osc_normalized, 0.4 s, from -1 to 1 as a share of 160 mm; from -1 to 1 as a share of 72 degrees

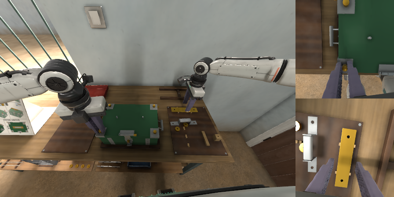R 512 -282 855, 0 0 -100, 99 -12 0, 52. L 366 173 930, 0 0 -100, 5 -100 0, 13. Base. Head -6 46. Camera 150 -8 1316, 69 -7 -72, -10 -99 0

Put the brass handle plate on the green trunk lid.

[0.000, 0.000, 0.000, 0.000, 0.000, 0.000, 0.19, 0.000, 0.002, -0.046, 0.000, 0.000, 0.000, 1.00, 0.000, 0.000, 0.000, 0.000, 0.000]
